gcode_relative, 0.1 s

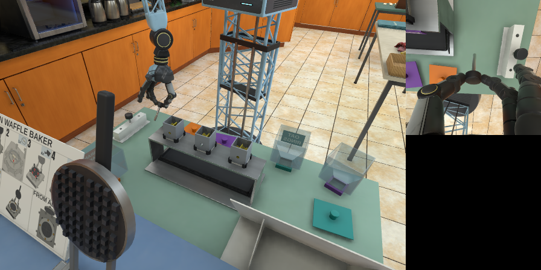R 553 -6 177, 15 3 -99, 28 -96 1, 30, tips 0 -28 175, 30 96 176, 0 25 177, -30 94 176. Camera 1123 800 732, -58 -54 -61, -69 72 2

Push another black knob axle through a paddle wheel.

G91 G1 X-6.7 Y15.6 Z2.4 A1.3 B-4.2 C0.0 S15.3
